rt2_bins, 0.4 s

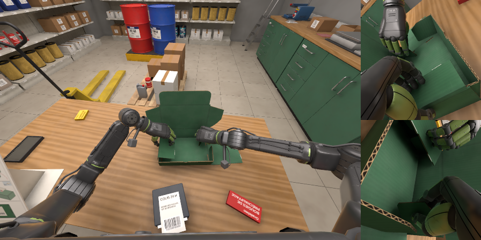R 471 -123 847, 53 -4 -85, 24 96 11, 0, tips 18 41 123, 22 53 126, 5 50 123, -11 47 120, -27 49 109. L 425 69 879, 2 -6 -100, -7 100 -6, 44, tips 15 -14 125, 21 -74 123, 4 -72 121, -13 -73 122, -28 -74 110. Base. Head -1 48. Camera 96 -3 1414, 67 -1 -74, -2 -100 0

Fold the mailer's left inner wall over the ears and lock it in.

0 131 127 126 127 128 127 255 128 128 128 128 128 128 128 128 128 128 128 128 128 128 128 133 125 148 114 123 126 186 129 122 127 128 132 127 128 131 128 128 130 128 128 129 128 128 128 128 128 128
